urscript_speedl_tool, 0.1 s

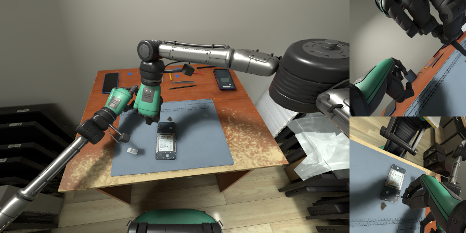R -64 413 311, 3 97 25, -25 25 -94, 0, tips 15 35 125, 21 48 122, 4 49 120, -9 33 67, -19 34 62. L -160 434 425, 24 63 73, -37 76 -53, 10, tips 17 -29 107, 18 -65 108, 7 -44 74, -10 -41 65, -21 -40 59. Base. Head 0 44. Camera 1258, 0 80 60, 100 0 0

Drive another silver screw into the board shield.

speedl(in_tool([0.010, 0.017, -0.003, 0.00, 0.04, 0.17]), a=5) # right
rq_move(255) # right
set_thumb([0.000, 0.000, 0.000]) # right
set_index([0.000, 0.000, 0.000]) # right
set_middle([0.000, 0.000, 0.000]) # right
set_ring([0.000, 0.000, 0.000]) # right
set_little([0.000, 0.000, 0.000]) # right
speedl(in_tool([0.000, 0.000, 0.000, 0.00, 0.00, 0.00]), a=5) # left
rq_move(228) # left
set_thumb([0.000, 0.000, 0.000]) # left
set_index([0.000, 0.000, 0.000]) # left
set_middle([0.000, 0.000, 0.000]) # left
set_ring([0.000, 0.000, 0.000]) # left
set_little([0.000, 0.000, 0.000]) # left
set_base([0.000, 0.000, 0.00])
set_head([0.00, 0.00])
